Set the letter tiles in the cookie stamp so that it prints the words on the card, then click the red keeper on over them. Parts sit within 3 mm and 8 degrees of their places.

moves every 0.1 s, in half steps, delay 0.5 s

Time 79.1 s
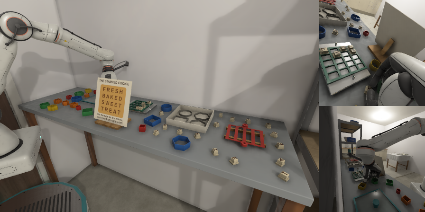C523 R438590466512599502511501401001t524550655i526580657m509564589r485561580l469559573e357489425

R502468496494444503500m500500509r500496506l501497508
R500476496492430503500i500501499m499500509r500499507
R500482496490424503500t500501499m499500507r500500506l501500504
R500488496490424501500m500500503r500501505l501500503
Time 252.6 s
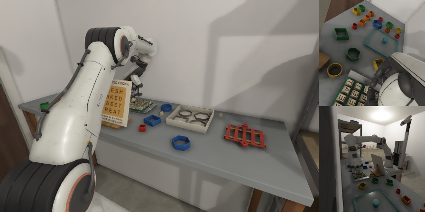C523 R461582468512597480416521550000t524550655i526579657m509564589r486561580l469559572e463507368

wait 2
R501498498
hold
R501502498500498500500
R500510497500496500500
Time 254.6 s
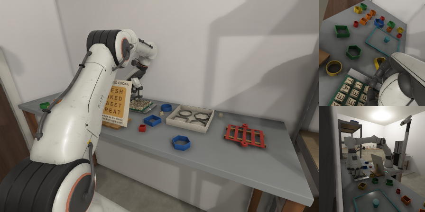C523 R461586469512598482415519548000t524550655i526579657m509564589r486561580l469559572e463507368

hold
hold
Rt501505498i501497499
R500498497500502500500t499500500i500499500
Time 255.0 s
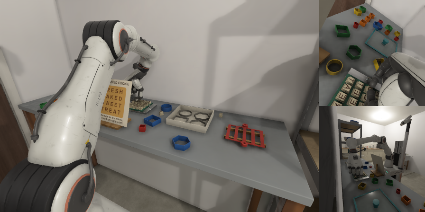C523 R461586469508599489414512550000t524550655i526579657m509564589r486561580l469559572e464503364

Rt500499500i500501500
R500494497500502500500
R503474497
R505456497500506500500t500494500i499507500m500498507r500497504l501498505
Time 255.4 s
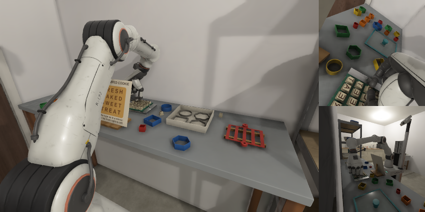C523 R461586469508599490414512550000t524550655i526579657m509564589r486561580l469559572e464503364

R515450494503526500500t500496500m500499508r500498505l500498505
R526458491506550502500m500500508r500497509l501498508
R534464487507566504500m500500504r500499506
R537474487507570501500m500500503r500500505l500500504
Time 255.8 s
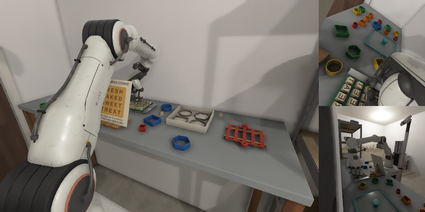C523 R461586469507599489415512551001t524549655i526580657m509564589r486561580l469559572e464502363

R540480487508572499500m500500503r500500503l500500502
R537484487508570499500m500500503r500500503l500500502
R534490487507566498500m500500503l501500502
R530494489507560495500m500500503r500499502l501500502
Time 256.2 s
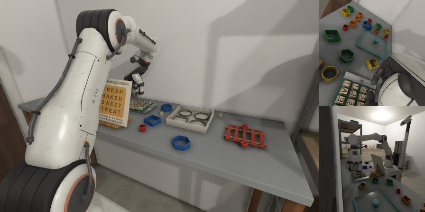C523 R465576468504599490430510571008t524545655i525587657m509563598r486558588l469556580e463493353

R527496489507556495500m499500503l501499501
R521496491507550495500
R515498492505544494500m500500502
R509498495502536494500
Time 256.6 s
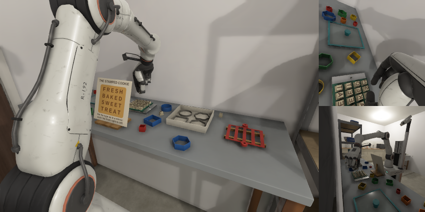C523 R472573466498600494476505597008t524545655i525587657m509562601r486558592l469556583e459484340

R505500497501524496500
R505500497501518496500
hold
R501498498501504498500
